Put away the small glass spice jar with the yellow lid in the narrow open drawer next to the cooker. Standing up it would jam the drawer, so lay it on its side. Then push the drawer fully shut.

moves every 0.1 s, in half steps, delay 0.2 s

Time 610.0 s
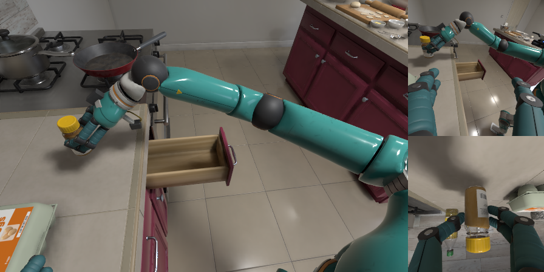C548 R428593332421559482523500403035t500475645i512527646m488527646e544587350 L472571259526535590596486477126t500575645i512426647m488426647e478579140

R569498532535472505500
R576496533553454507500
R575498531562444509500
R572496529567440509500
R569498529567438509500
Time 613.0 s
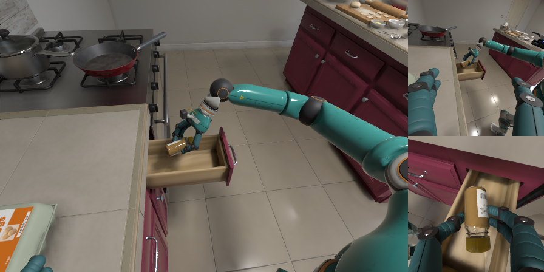C548 R484643363446578470451500587035t500475645i512527646m488527646e590607372 L472571259526535590596486477126t500575645i512426647m488426647e478579140

R485570496500498500500
R484568498
R486564499
R491554498
R496542499
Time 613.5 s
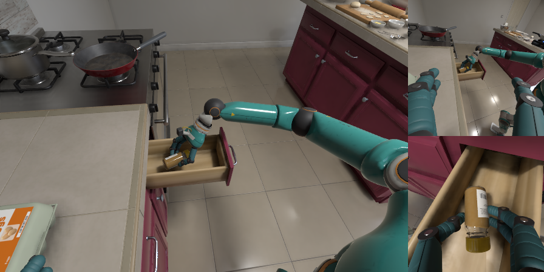C548 R480662362446578469450500587035t500475645i512527646m488527646e586615368 L472571259526535590596486477126t500575645i512426647m488426647e478579140

R497532500
R499526502
R500520500
hold
Rt500523492i500480494
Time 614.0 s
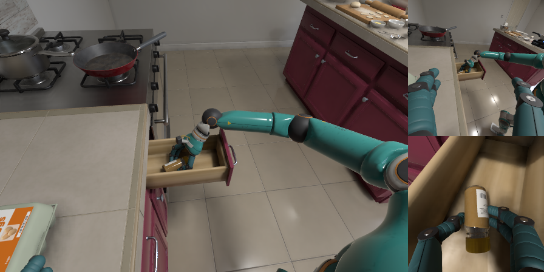C548 R479669362445578469450500587035t500475645i512527646m488526646e585619366 L472571258526534590596486477126t500575645i512426647m488426647e478579140

hold
hold
R502510501t500512497i500490498m500491498
R502504501t500500499i500499500m500499500
R502504501t500499500i500501500m500501500
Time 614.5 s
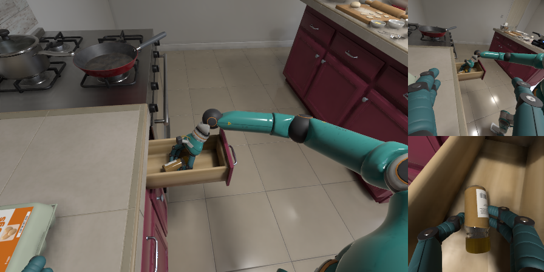C548 R479669362445578469450500587035t500474645i512527646m488526646e585619366 L472571258526534590596486477126t500575645i512426647m488426647e478579140

Rt500498500i500503500m500503500
Rt500497500i500504500m500504500
R500496500t500494500i500506500m500506500
R501476498t500494500i500504500m500507500
R504450501
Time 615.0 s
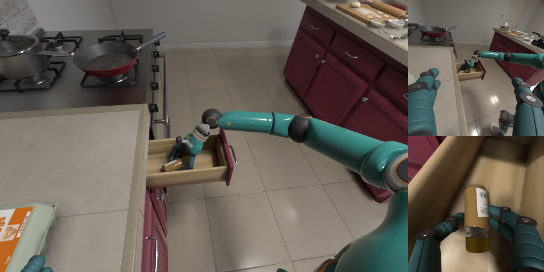C548 R480669362446578469451500587044t500469645i512532646m488530646e585618366 L472571259526534590596486477126t500575645i512426647m488426647e478579140

R519426502m500502500
R533412503
R550412504
R562418506
R562430506
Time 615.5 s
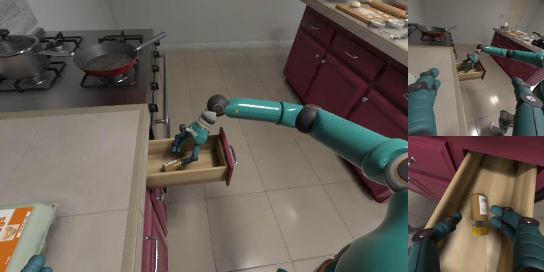C548 R487650363446578470451499587051t500465645i512534646m488534646e593609371 L472571259527534590596486477126t500575645i512426647m488426647e478579140

R552442505
R530466504
hold
hold
hold
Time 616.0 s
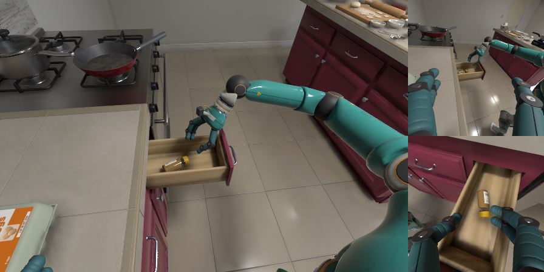C548 R497637364446578470451500587051t500465645i512534646m488534646e603602374 L472571259526534590596486477126t500575645i512426647m488426647e478579140

R529496505495502496500
R559492509489506491500
R570492512480510487500
R567494512474512482500
R564494513471514479500
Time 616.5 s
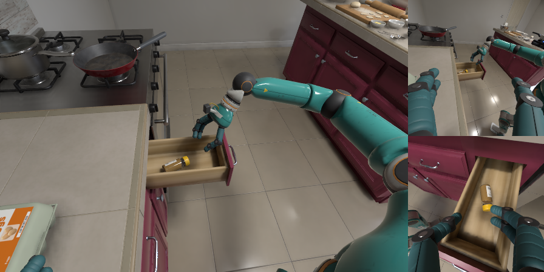C548 R507636366449579465455510589051t500465645i512534646m488534646e611600375 L472571259526534590596486477126t500575645i512426647m488426647e478579140

R563492511472514478500
R564492510472512478500
R564494510471512479500
R563494511472514480500
R563496511473514479500
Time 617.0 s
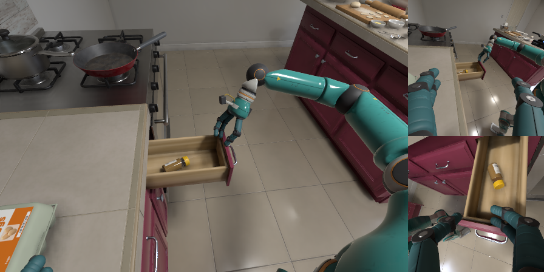C548 R525634368459576450471541586051t500465645i512534646m488534646e620595374 L472571259526534590596486477126t500575645i512426647m488426647e478579140

R560504512475512480500
R554518509475510483500
R541538507482508488500
R525554504489504491500
R502558501
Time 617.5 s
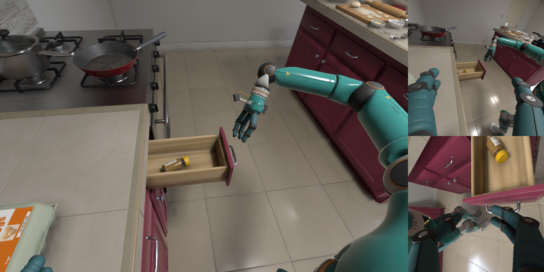C548 R540637371464570438489563577051t500465645i512534646m488534646e628593373 L472571259526534590596486477126t500575645i512426647m488426647e478579140

R480554499
R463536496
R454518494
R442504492
R431502491502502501500
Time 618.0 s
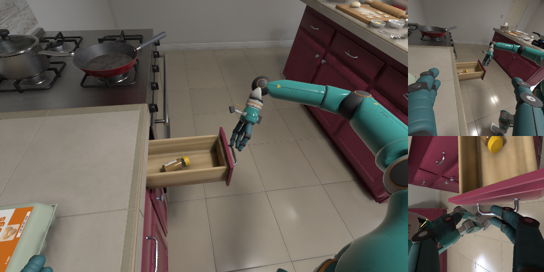C548 R534648370466569436490565576051t500465645i512534646m488534646e621602373 L472571259526535590596486477126t500575645i512426647m488426647e478579140

R409502486503502505500i500501501
R397504485507504508500
R394506482513508516500
R400506482520510523500i500502501
R404504483524512527500i500503501
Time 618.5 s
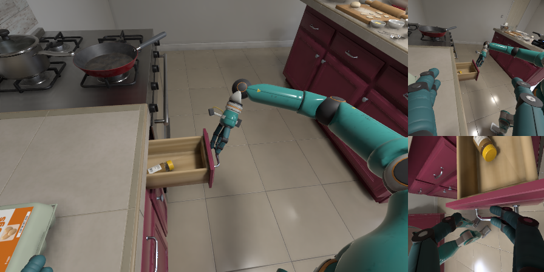C548 R511650367460571442490560579050t500465645i512532646m488534646e604607373 L472571259526535590596486477126t500575645i512426647m488426647e478579140

R406504484524512527500
R408504483523512529500i500504501
R408504483523512529500
R406504484523512526500
R406504484519510521500i500503500
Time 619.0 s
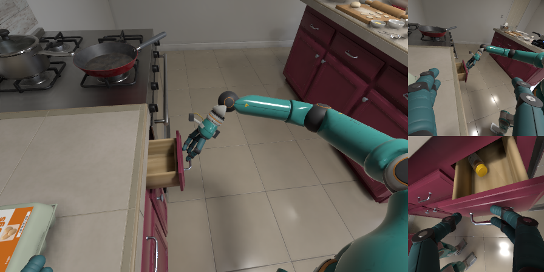C548 R486652363437568463487538592051t500465645i512534647m488534646e596613371 L472571259526535590596486477126t500575645i512426647m488426647e478579140

R414504486512506514500
R426504490
R442504492
R457504494
R468504495i500501500
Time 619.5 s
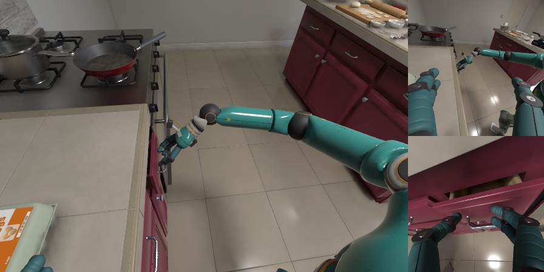C548 R464652359428564472488528595052t500465645i512535647m488534646e581616366 L472571259526535590596486477126t500575645i512426647m488426647e478579140

R475504496
Ri500499500
R492500497
hold
hold
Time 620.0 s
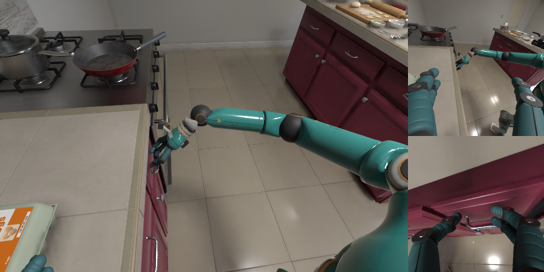C548 R460653359429565473489528595051t500465645i512534646m488534646e576616364 L472571259526535590596486477126t500575645i512426647m488426647e478579140

Ri500501502
hold
R497500495t500496501i500505502m500503501
R520498498t500487500i500516501m500512500
R550494504t500486500i500520500m500513500
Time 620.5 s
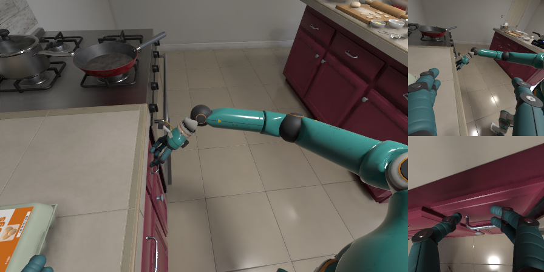C548 R460653359428565473489528595052t500465645i512534646m488535646e576616364 L472571259526535590596486477126t500575645i512426647m488426647e478579140

R579486509i500512500m500510500
R591474511i500503499
R592464509i500498499
R586460507
R575462508i500499500
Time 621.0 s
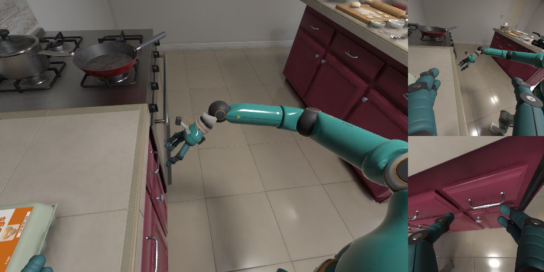C548 R479647361428564473488528595080t500451645i512549647m488547647e596613371 L472571259527534590596486477126t500575645i512426647m488426647e478579140

R561468507
R536480503
hold
hold
hold
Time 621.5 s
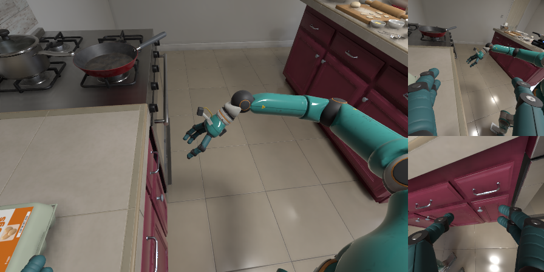C548 R493640363428564472488528595080t500451645i512548647m488548647e609607373 L472571259526534590596486477126t500575645i512426647m488426647e478579140

hold
R500500500
hold
hold
hold
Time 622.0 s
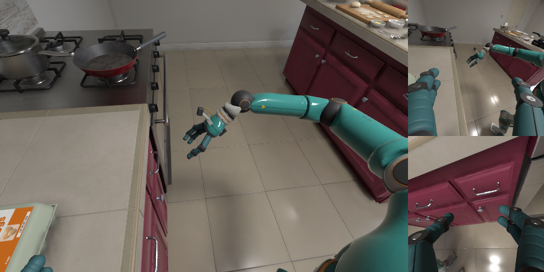C548 R492640363428564472488528595080t500451645i512548647m488548647e609608373 L472571259526535590596486477126t500575645i512426647m488426647e478579140

hold
hold
hold
hold
hold
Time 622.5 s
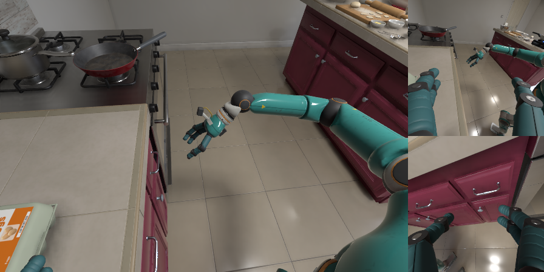C548 R492640363428564472488528595080t500451645i512548647m488548647e609608373 L472571259526535590596486477126t500575645i512426647m488426647e478579140

hold
hold
hold
hold
hold
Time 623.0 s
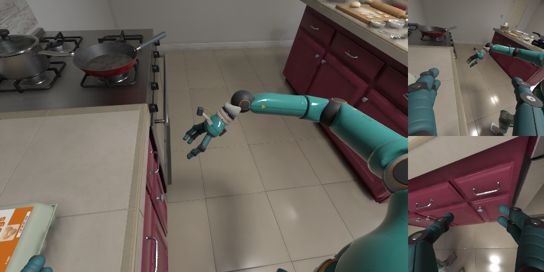C548 R492640363428564472488528595080t500451645i512548647m488548647e609608373 L472571259526535590596486477126t500575645i512426647m488426647e478579140

done
